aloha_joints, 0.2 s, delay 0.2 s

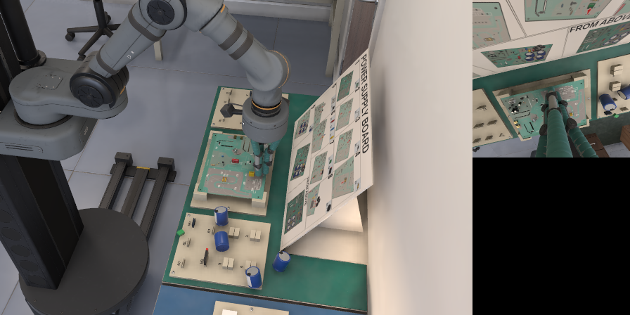R joints 2 2 32 100 -15 57 -49, 590 -32 846, -1 1 -100, 50 -87 -1, 5. Torso joints 670. Base. Camera 655 -861 1775, -10 67 -73, 99 15 0
[0.042, 0.031, 0.559, 1.750, -0.255, 0.989, -0.862, 0.04, 0.670, 0.000, 0.000, 0.000]

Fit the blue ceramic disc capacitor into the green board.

[0.042, 0.031, 0.560, 1.752, -0.254, 0.985, -0.861, 0.16, 0.670, 0.000, 0.000, 0.000]
